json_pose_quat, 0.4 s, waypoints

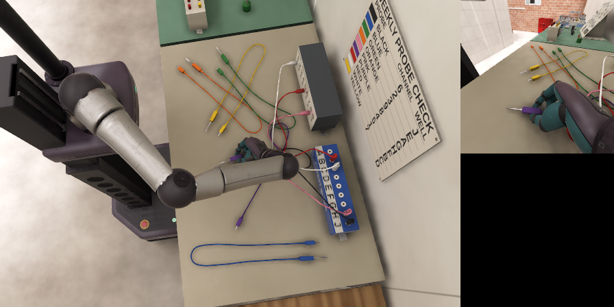R 447 -102 17, -56 -2 -83, -4 100 0, 1, tips 14 34 124, 18 56 125, 7 44 64, -9 41 57, -22 42 52. Base. Camera 422 -490 1168, 0 33 -94, 99 -14 -5
{"arm": {"position": [0.447, -0.102, 0.017], "rotation": [0.291, 0.019, -0.956, 0.003], "gripper": 0.001, "thumb": [0.014, 0.034, 0.124], "index": [0.018, 0.056, 0.125], "middle": [0.007, 0.044, 0.064], "ring": [-0.009, 0.041, 0.057], "little": [-0.022, 0.042, 0.052]}, "base": [0.000, 0.000, 0.000]}

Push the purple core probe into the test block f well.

{"arm": {"position": [0.413, -0.122, 0.054], "rotation": [0.225, 0.004, -0.974, 0.001], "gripper": 0.000, "thumb": [0.018, 0.059, 0.115], "index": [0.020, 0.033, 0.113], "middle": [0.007, 0.045, 0.063], "ring": [-0.010, 0.042, 0.056], "little": [-0.021, 0.042, 0.052]}}
